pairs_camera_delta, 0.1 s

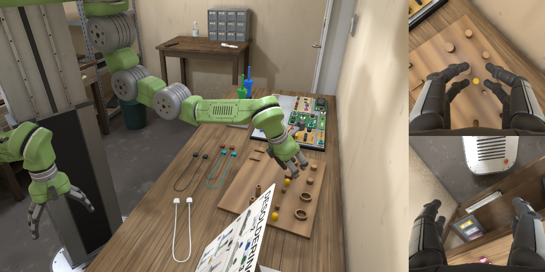R -398 228 783, 3 86 51, 78 -34 53, 126, tips 18 -74 147, 18 74 147, -18 74 147, -18 -74 147. L 281 97 884, 48 63 61, 41 46 -79, 29, tips 19 23 146, 18 -22 147, -18 -22 146, -18 22 147. Base. Camera 1427, -3 -86 -51

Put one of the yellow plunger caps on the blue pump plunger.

R: position x=+0 y=+0 z=+0 | L: position x=+0 y=+19 z=+12 rotation rx=+0.0 ry=+0.0 rz=+0.1 grip=+1 thumb thumb_x=+0 thumb_y=+0 thumb_z=+0 index index_x=+0 index_y=+0 index_z=-1 middle middle_x=+0 middle_y=+0 middle_z=-1 ring ring_x=+0 ring_y=+0 ring_z=-1 | base forward=+0 left=+0 turn_left=+0.0
